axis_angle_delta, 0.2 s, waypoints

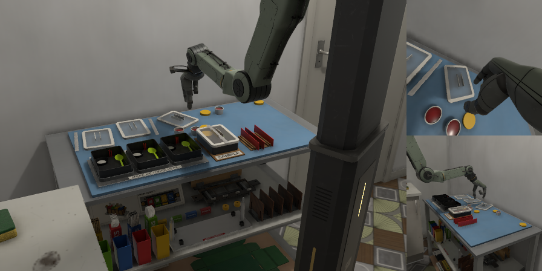R 642 -242 948, -2 2 -100, 77 -64 -3, 37, tips 19 18 149, 19 94 150, 8 53 90, -13 48 79. Base. Camera -414 986 1599, 55 -70 -45, -78 -62 1

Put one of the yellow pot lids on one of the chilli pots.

position: 0.8 -5.0 -0.6; rotation: -0.30 -0.13 -0.94 2.1; thumb: 0.0 0.0 0.0; index: 0.0 0.0 0.0; middle: 0.0 0.0 -0.1; ring: 0.0 0.0 0.0
